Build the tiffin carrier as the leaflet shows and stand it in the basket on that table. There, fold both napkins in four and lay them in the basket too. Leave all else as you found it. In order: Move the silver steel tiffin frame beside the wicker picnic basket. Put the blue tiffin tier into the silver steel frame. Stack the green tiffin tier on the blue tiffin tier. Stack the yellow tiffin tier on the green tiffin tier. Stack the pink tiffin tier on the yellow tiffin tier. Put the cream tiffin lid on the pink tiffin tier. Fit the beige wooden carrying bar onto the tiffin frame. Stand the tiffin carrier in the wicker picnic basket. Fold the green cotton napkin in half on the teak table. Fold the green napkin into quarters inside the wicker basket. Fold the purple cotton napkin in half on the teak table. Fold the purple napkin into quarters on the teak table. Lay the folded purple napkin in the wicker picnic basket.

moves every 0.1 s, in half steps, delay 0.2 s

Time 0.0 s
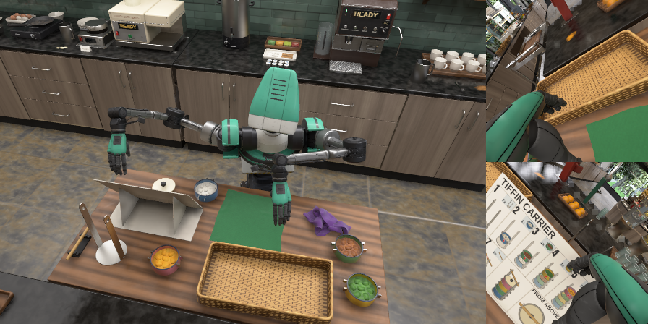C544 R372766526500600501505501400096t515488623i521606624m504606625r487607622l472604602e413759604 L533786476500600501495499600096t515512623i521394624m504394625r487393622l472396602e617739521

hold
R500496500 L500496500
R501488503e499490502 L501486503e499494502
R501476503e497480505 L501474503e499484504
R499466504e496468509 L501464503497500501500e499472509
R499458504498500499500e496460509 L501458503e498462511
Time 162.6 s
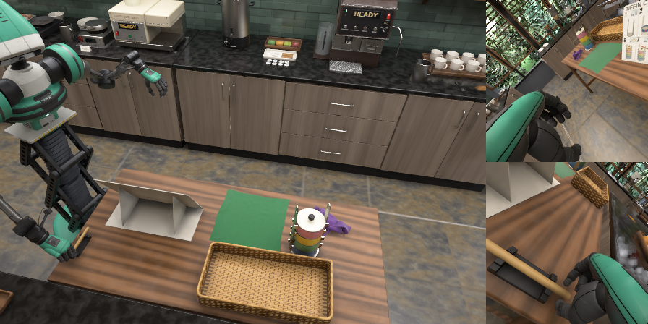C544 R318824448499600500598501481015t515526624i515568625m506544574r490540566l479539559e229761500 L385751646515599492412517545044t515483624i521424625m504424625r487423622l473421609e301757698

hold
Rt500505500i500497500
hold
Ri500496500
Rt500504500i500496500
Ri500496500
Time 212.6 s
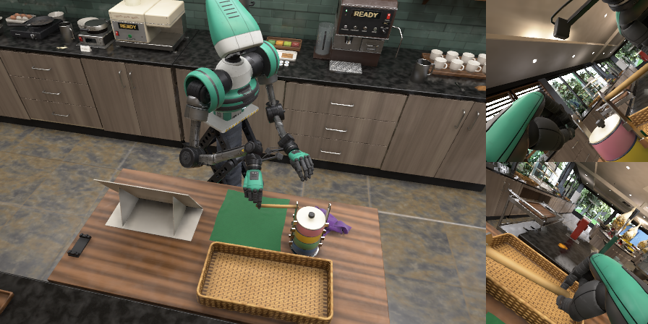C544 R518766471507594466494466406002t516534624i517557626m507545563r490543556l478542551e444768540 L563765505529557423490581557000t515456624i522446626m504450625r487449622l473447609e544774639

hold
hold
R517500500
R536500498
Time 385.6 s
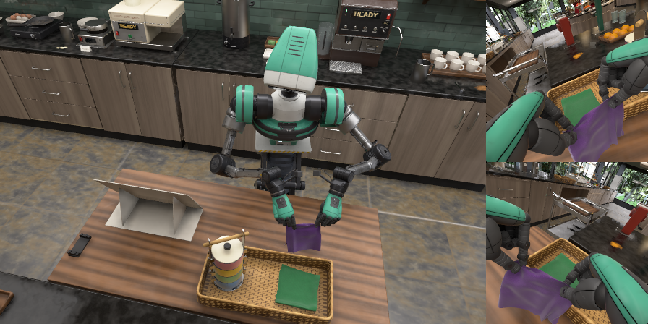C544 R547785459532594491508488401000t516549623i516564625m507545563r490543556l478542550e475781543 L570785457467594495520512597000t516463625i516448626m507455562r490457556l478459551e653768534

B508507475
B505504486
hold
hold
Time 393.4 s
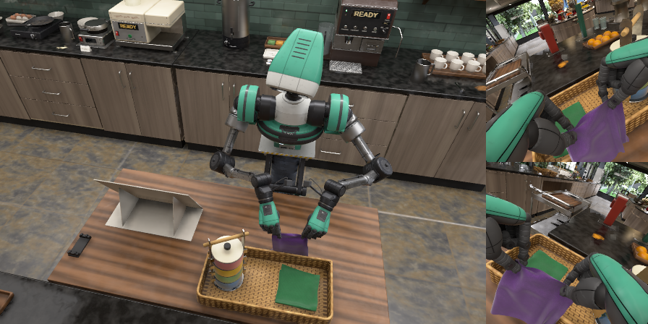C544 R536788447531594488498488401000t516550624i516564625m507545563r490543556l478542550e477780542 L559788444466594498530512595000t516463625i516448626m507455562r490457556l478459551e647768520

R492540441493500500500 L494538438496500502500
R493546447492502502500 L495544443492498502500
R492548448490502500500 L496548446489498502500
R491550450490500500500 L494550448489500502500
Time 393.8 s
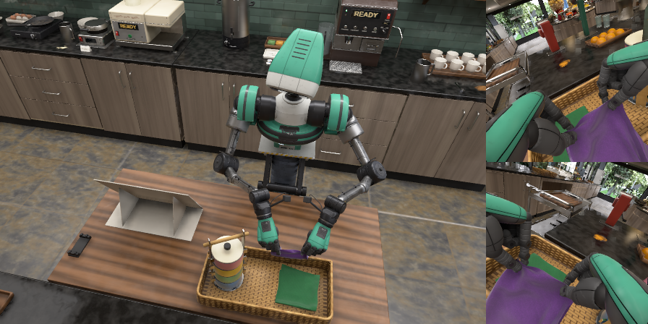C544 R535796434532594486498485401000t516550624i516564625m507545563r490543556l478542550e482778539 L557796431465594497530514594000t516463625i516448626m507455562r490457556l478459551e639770516

R491552450489500502500 L493550449489500502500
R491552450486502503500 L493550449487498501500
R491552453484502502500 L495550451484498502500
R490550454483502503500 L494550452482500502500
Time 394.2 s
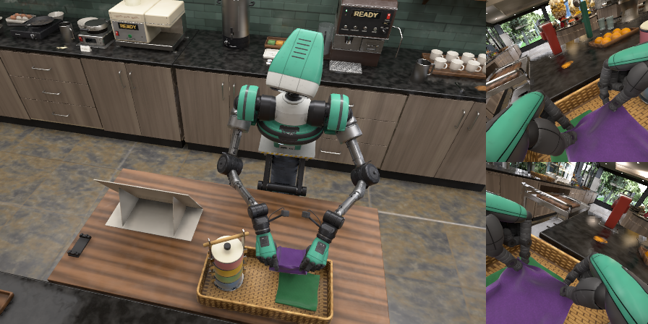C544 R533807423531593479498478402000t516550624i516564625m507545563r490543556l478542550e487777536 L555806420464593490530522593000t516463625i516448626m507455562r490457556l478459551e632772515

R492550456483500503500 L495550453482500502500
R492552456482500502500 L494550455482498502500
R493550457482502502500 L493548457483498503500
R495540468486502503500 L495538465486500503500
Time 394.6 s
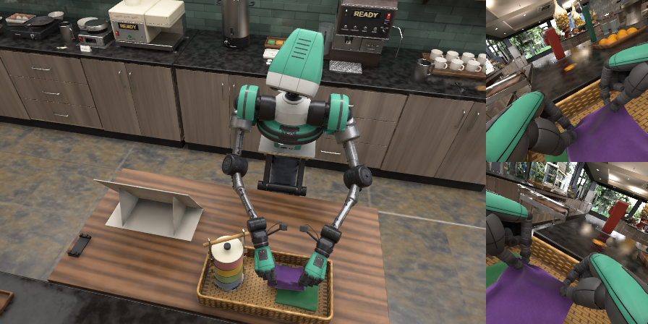C544 R532817413530590469499467405000t516550624i516564625m507545563r490543556l478542550e493774532 L554817410462590479529533590000t516463625i516448626m507455562r490457556l478459551e624773513

R502528479489500502500 L498526474489500502500
R501522484492498502500 L498520482490498500500
R495512487493502503500 L500514486493498500500
R490500490t501516493i502483494
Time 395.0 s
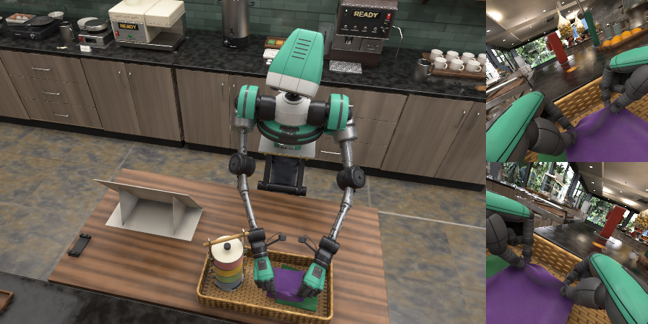C544 R532824408529588462500460408000t516550624i516564625m507545563r490543556l478542550e502767527 L553823404461588472528541587000t516463625i516448626m507455562r490457556l478459551e617772511

R495500497t501510496i501489497
Rt500508497i500491498
Rt501511496i501489497
Rt500513495i501487496
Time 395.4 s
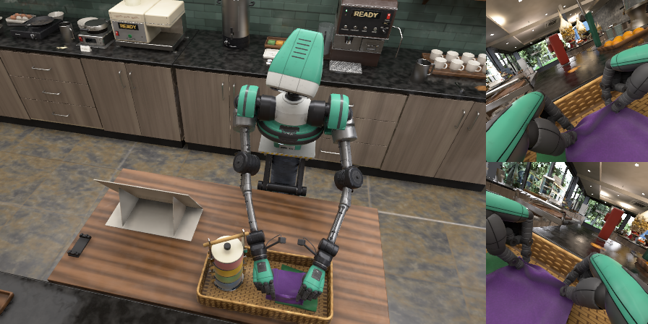C544 R530824406527587460499458409000t516549624i516564625m507545563r490543556l478542550e504764526 L553824403461587470528542586000t516463625i516448626m507455562r490457556l478459551e615772511

Rt500509497i501489497m500500501r500499501l500499501 Lt501482493i504518492m500500501r499500501
Rt500495500i500496499m500498504r500499502l500500503 Lt500495497i501504497m500501505r500501504l501501503
Rt500485500i500502500m499499506r501496506l500499505 Lt499508500i499489500m500501507r500502509l501503505
Rt500481500i500505500m500499506r500498509l501498505 Lt499513500i499485499m500503509l500501505
Rt499478499m500500504l501499504 Lt499515501i499483500m500501506l500501503
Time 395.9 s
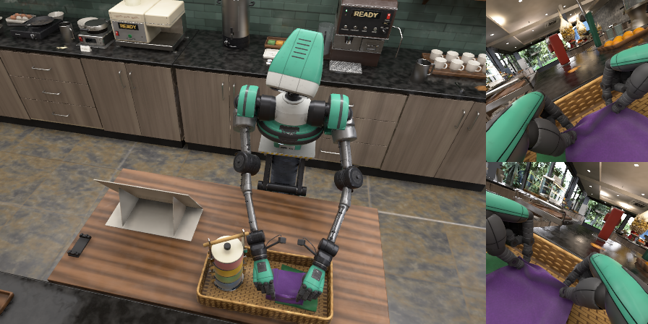C544 R530824406527587460499458409000t516544624i516563625m507544566r490541558l478541553e505764526 L553824403461587470528542586000t516462623i516446625m507456567r490459560l479460554e615772511

Rt499487500m500500502 Lt499508500i499491500m500500505r500500502l500500502
Rt499494500m500500502r500500502l500500502 Lt500502500i500498500m500499502l500500502
Rm500500502 Li500501500
Rm500500502 Ll500500502
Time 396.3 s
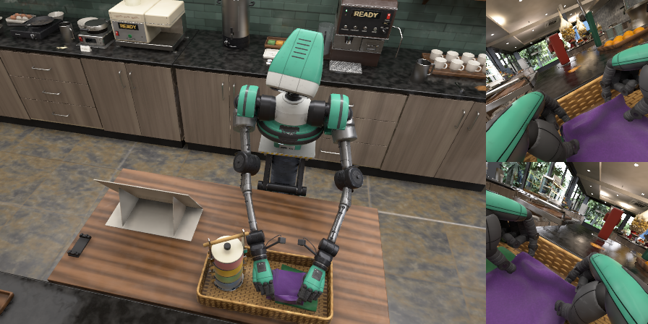C544 R530824406527587460499458409016t515525624i515568625m507544571r490540566l478540558e504764526 L553824403461587470528542586016t515475624i515431625m507457574r490459566l478461558e615772511

Rm500500502l501500501
Rm500500502
Rm500500502
Rl500499501
R501488498t501504499i500497499r500500499l500499500 L500488500
R502470497t501508498i501492498m500500497r500500497l500500498 L503470499
R504456498t501510498i501491498l501500497e455520513 L507456500
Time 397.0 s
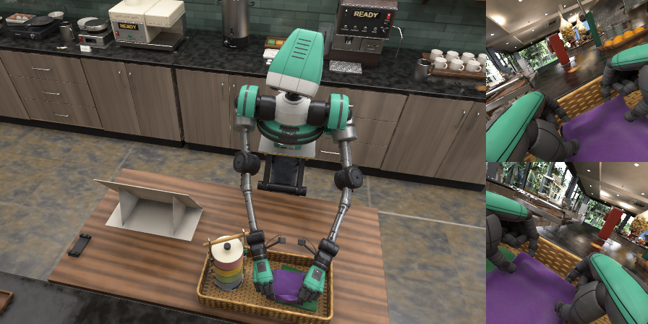C544 R530823406527587460499459409015t515526624i516568625m507543574r490540566l479539559e504764526 L553823403461587470528542586016t515475624i515431625m507457574r490459566l478461560e615772511

R507442512504500498500t501508499i501493499m500500497r500500497e440526517 L511444512506500499500
R512428528511500498500t500494502i499506502m499500502r500500502l500500502e437526522 L514430529511500498500
R513420552519500496500t499491502r500500502l500500502e434524525 L522420553521500497500
R517418574531500494500m500500502 L526420576529500496500
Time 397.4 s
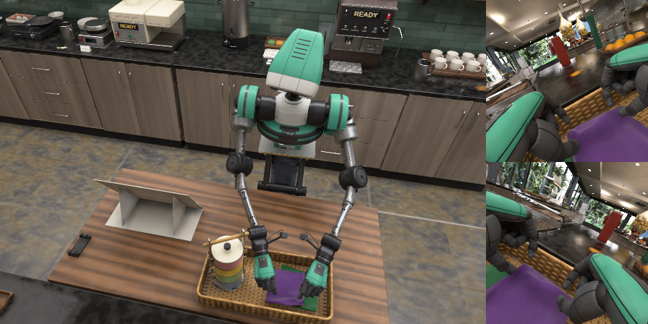C544 R532812409528589463499462408003t516534623i516561624m506543571r490540563l479539557e493770529 L555812405462589474528538588016t515475624i515431625m507457574r490459566l478461560e623772512

R519422590533498494500m500500501r500500501l500500501 L527424591532500495500
R521426597531498494500m500500501 L528430597532502495500
R521438604522498496500 L528442604524502497500
R521448611515498496500 L529452610516502498500e579484537
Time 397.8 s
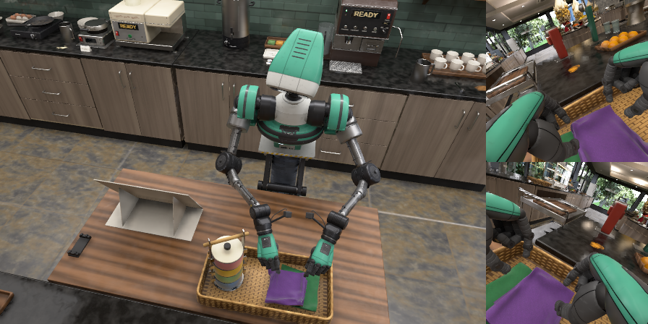C544 R536797427531593481497481402015t515526624i515568626m506543574r490540566l478539559e482773534 L561797423465593492528519594015t515475624i515431625m507457574r490459566l478461560e638770515

R518458612508498498500e467530538 L530460612
R518462609 L529464610
R517472592 L524474593
R513480567 L517480567
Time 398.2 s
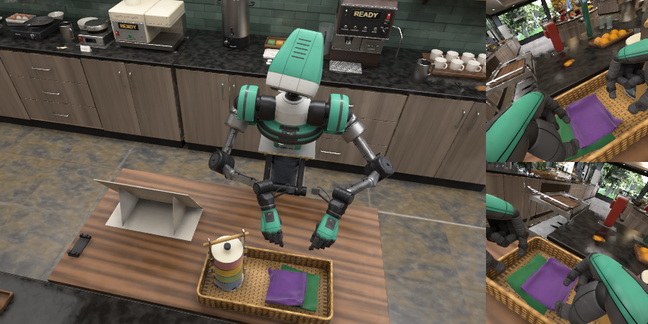C544 R540788450532594486496486401015t515525624i515568626m506543574r490540566l478539559e474779543 L568788445465594497528514595015t515475624i515431625m507457574r490459566l478461560e654767525

R509490537 L509490540
R503496514 L502498516503502499500
L499500502
hold
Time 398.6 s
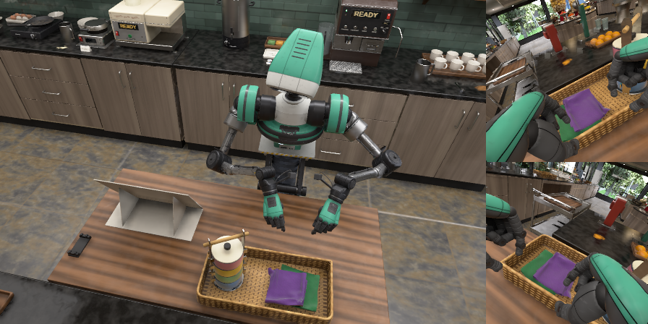C544 R542785460532594487497487401015t515525624i515568626m506543574r490540566l478539559e472780546 L570785455466594498529513595015t515475624i515431625m507457574r490459566l478461560e661765529

hold
hold
hold
hold
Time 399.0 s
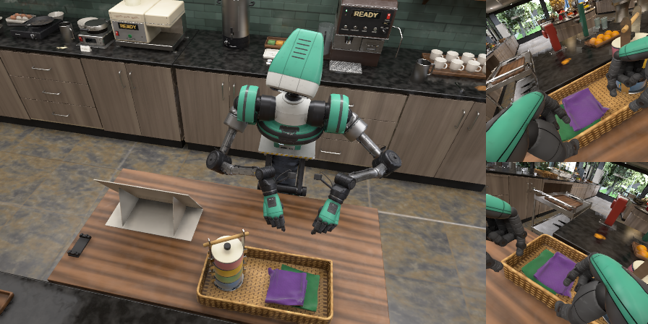C544 R541785460532594487497487401015t515525624i515568626m506543574r490540566l478539559e472780545 L570785455466594498529512595015t515475624i515431625m507457574r490459566l478461560e660765529

hold
hold
hold
hold
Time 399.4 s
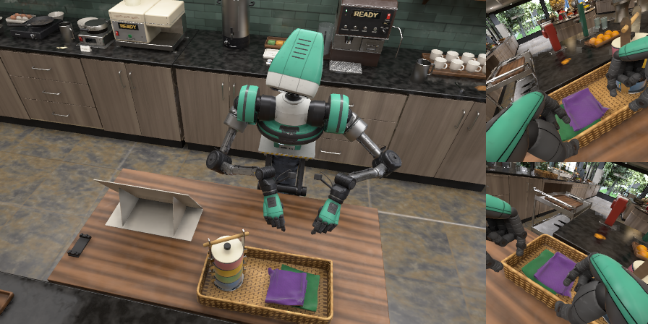C544 R541785459532594487497487401015t515525624i515568626m506543574r490540566l478539559e472780545 L570785455466594498529512595015t515475624i515431625m507457574r490459566l478461560e660765529

hold
hold
hold
hold
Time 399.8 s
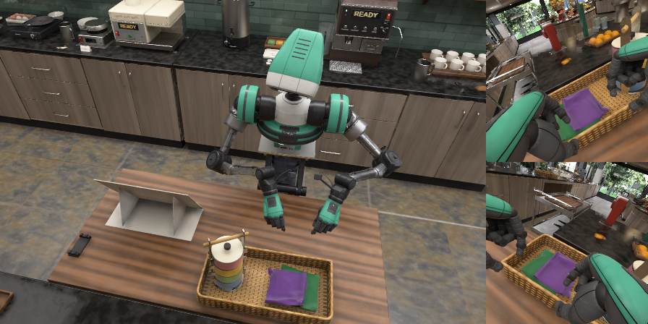C544 R542785460532594487497487401015t515525624i515568626m506543574r490540566l478539559e472780545 L570785455466594498529512595015t515475624i515431625m507457574r490459566l478461560e660765529

done
